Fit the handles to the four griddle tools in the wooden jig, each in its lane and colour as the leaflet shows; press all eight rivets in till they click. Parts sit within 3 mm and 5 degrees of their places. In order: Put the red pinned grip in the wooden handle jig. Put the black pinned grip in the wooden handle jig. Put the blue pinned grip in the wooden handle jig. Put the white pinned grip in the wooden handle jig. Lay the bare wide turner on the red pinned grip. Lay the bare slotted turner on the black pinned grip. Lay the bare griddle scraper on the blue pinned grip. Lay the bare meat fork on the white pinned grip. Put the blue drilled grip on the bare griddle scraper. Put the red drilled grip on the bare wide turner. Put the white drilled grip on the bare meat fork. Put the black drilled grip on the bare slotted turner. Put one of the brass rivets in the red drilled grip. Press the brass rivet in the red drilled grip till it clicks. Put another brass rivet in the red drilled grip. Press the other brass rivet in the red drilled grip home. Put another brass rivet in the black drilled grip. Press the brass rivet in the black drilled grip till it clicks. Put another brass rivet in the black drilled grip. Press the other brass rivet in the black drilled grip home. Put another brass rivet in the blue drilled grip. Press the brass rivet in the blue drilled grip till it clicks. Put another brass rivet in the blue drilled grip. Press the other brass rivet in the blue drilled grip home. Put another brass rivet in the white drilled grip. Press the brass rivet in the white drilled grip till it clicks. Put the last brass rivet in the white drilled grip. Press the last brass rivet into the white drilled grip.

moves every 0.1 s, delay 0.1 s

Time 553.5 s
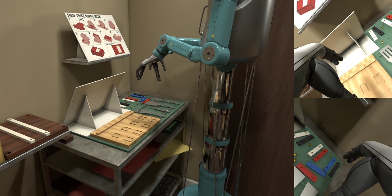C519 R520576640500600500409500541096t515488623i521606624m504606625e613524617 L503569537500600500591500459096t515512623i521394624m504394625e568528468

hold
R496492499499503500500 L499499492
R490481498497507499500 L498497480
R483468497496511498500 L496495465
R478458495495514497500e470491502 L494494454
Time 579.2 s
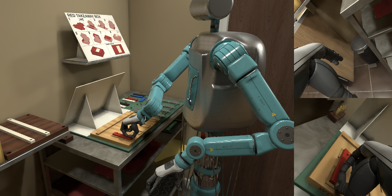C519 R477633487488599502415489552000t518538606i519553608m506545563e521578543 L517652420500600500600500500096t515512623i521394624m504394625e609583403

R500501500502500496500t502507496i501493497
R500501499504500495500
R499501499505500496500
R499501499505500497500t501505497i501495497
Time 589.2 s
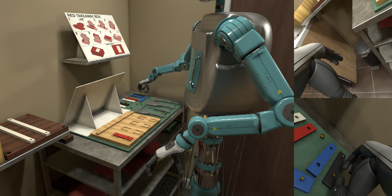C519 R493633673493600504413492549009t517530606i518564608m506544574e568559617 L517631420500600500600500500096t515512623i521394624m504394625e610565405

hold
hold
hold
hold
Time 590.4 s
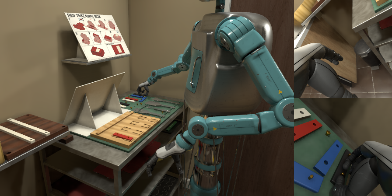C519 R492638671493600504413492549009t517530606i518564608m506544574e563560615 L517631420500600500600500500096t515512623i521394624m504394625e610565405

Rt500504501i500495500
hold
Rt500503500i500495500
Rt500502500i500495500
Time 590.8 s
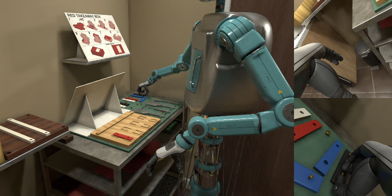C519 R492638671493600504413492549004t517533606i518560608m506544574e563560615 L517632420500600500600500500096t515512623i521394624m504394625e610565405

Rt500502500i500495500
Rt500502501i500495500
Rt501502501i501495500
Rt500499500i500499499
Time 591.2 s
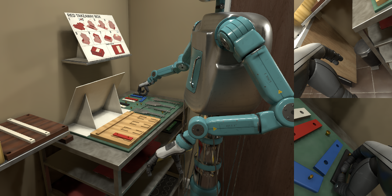C519 R492638671493600504413492549000t517536606i519554608m506544574e563560615 L517631420500600500600500500096t515512623i521394624m504394625e610565405

Rt501502498i501497497m500500498
Rt501505497i501495496m500500497
Rt501506497m500500497
Rt501506498i501494497m500500497
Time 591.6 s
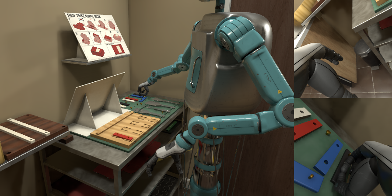C519 R492639671493600504413492549000t518537605i519553607m507544572e563561615 L517631420500600500600500500096t515512623i521394624m504394625e610565405

Rm500500497
Ri501493497m500500497
Rm500500497
Rt501507497m500500497
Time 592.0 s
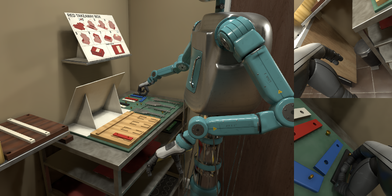C519 R492639671493600504413492549000t518537605i519553607m507544568e563561615 L517631420500600500600500500096t515512623i521394624m504394625e610565405

R500500499
R500496499m500500497
R500490499
R500481496
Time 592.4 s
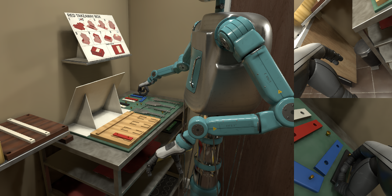C519 R492638671494600504413493549000t518537606i519552608m507544565e564561615 L517631420500600500600500500096t515512623i521394624m504394625e610565405

R500473490m500501498
R499466480
R498465469
R498478458
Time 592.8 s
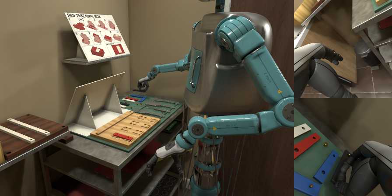C519 R492625665494600504413492549000t518537606i519552608m507545563e575560617 L517631420500600500600500500096t515512623i521394624m504394625e610565405

R498491450
R498498446499500500500
R498500446499500499500
R498500446
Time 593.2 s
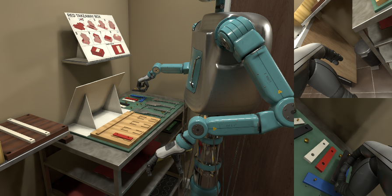C519 R492621643494600504413492549000t518537606i519552608m507545563e584566611 L517631420500600500600500500096t515512623i521394624m504394625e610565405

R497500446499500499500
R497500446
R497500446
R498501446499500499500
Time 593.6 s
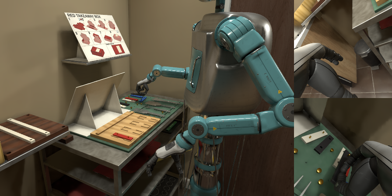C519 R491621620495600503413494550000t518537606i519552608m507545563e587573599 L517631420500600500600500500096t515512623i521394624m504394625e610565405

R498501446
R498500446
R498500446500499499500
R497500446e495507477
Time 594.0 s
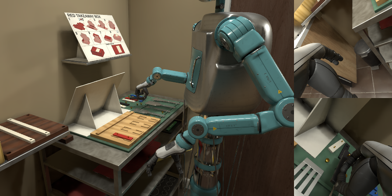C519 R490621597496600503413495550000t518537606i519552608m507545563e587579586 L517631420500600500600500500096t515512623i521394624m504394625e610565405

R497500447499500499500e493504486
R498500447e490502491
R498501446499500499500e488502492
R498500446499500499500e483502496
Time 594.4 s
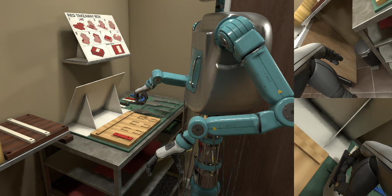C519 R490621574497600502413496550000t518537606i519552608m507545563e584581578 L517631420500600500600500500096t515512623i521394624m504394625e610565405

R498500446e480502493
R498500447499500499500e477502491
R498500446e473501492
R498501446499499499500e469499492
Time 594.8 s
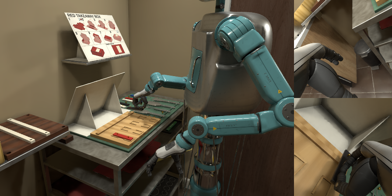C519 R489621550498600501414498550000t518537606i519552608m507545563e576582575 L517632420500600500600500500096t515512623i521394624m504394625e610565405

R498500447e467498487
R498500447499500498500e473499475
R498501447e481499464
R499505447e487497460
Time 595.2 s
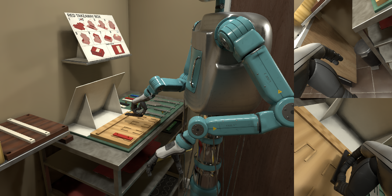C519 R488621530499600501413499550000t518537606i519553608m507545563e563582568 L517631420500600500600500500096t515512623i521394624m504394625e610565405

R499509450e485495465
R499513461e483494477
R499514474e485494488
R499509487e491496495
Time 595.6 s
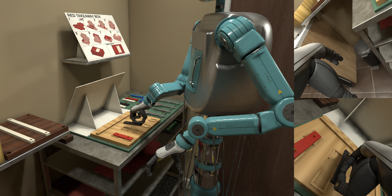C519 R488626508500600501413499550000t518537606i519553608m507545563e557580553 L517632420500600500600500500096t515512623i521394624m504394625e610565405

R500503496
hold
hold
R499503499502500502500
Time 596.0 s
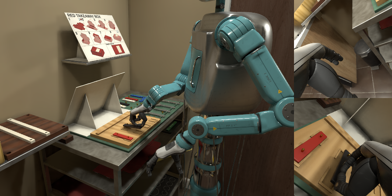C519 R488627506500600501413500550000t518537606i519553608m507545563e554579552 L517631420500600500600500500096t515512623i521394624m504394625e610565405

R499505497504500505500e495498499
R499505496505500506500e493498499
R499505498505500506500e494498498
R499506498504499504500e495498498
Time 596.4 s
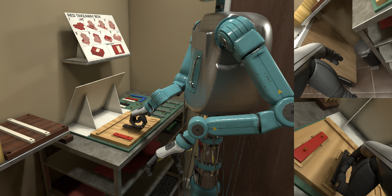C519 R487629505494600505414492550000t518537606i519553608m507545563e553578552 L517632420500600500600500500096t515512623i521394624m504394625e610565405

R500507499502499502500e495498500
R500505500
hold
hold
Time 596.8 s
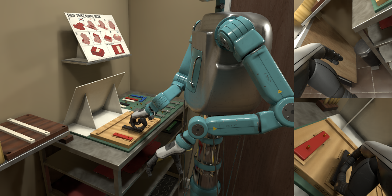C519 R487632505490599509414487548000t518537606i519553608m507545563e551578551 L517631420500600500600500500096t515512623i521394624m504394625e610565405

hold
R500500500498501501500
R499501500497501503500e498500506
R500502500495501503500
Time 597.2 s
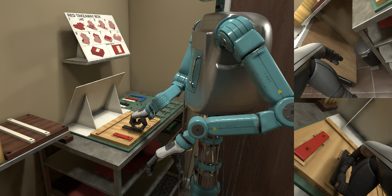C519 R487632505490599508414487549000t518537606i519553608m507545563e551578552 L517631420500600500600500500096t515512623i521394624m504394625e610565405

R500502501494500503500i502493495e498501511
R502501501
R501500501
R502501501499500499500
